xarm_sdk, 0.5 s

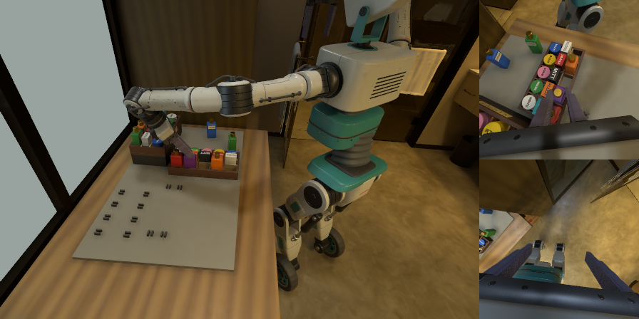R 362 -87 442, 0 0 -100, 0 -100 0, 128. L 238 597 115, -6 -53 -85, -99 12 -1, 28. Base. Camera -470 880 664, 64 -47 -61, -55 -83 6
right.set_servo_cartesian([362.3, -87.0, 441.9, -180.0, 0.0, 0.0])
right.set_gripper_position(850)
left.set_servo_cartesian([238.4, 597.0, 115.3, -179.4, -32.0, -97.5])
left.set_gripper_position(187)
base.move(0.0, 0.0, 0.0)

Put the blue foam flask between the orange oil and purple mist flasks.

left.set_servo_cartesian([277.1, 557.6, 148.4, -179.5, -26.9, -91.5])
left.set_gripper_position(207)
